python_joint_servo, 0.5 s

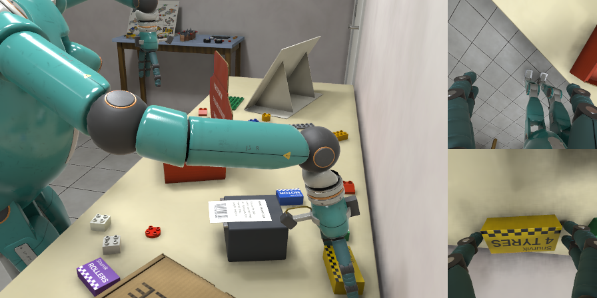R joints 51 62 -33 50 69 -66 -79, 571 -575 21, 28 -8 -96, 31 95 1, 118, tips 0 -68 145, 12 67 147, -12 67 147. L joints 85 85 -72 131 -85 81 -15, 351 258 176, 0 -1 -100, 17 -99 1, 126, tips 0 75 145, 12 -74 147, -12 -74 147. Torso joints 473. Base. Camera 199 -1069 498, 27 88 -40, 96 -29 1
right.servo_j([0.883, 1.081, -0.581, 0.876, 1.198, -1.150, -1.385])
right.gripper.move(0.118)
right.move_thumb(0.000, -0.068, 0.145)
right.move_index(0.012, 0.067, 0.147)
right.move_middle(-0.012, 0.067, 0.147)
left.servo_j([1.482, 1.484, -1.258, 2.282, -1.484, 1.409, -0.266])
left.gripper.move(0.126)
left.move_thumb(0.000, 0.075, 0.145)
left.move_index(0.012, -0.074, 0.147)
left.move_middle(-0.012, -0.074, 0.147)
torso.move(0.473)
base.move(0.000, 0.000, 0.000)

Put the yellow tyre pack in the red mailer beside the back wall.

right.gripper.move(0.099)
right.move_thumb(0.000, -0.059, 0.145)
right.move_index(0.012, 0.055, 0.147)
right.move_middle(-0.012, 0.057, 0.147)
left.move_index(0.012, -0.073, 0.147)
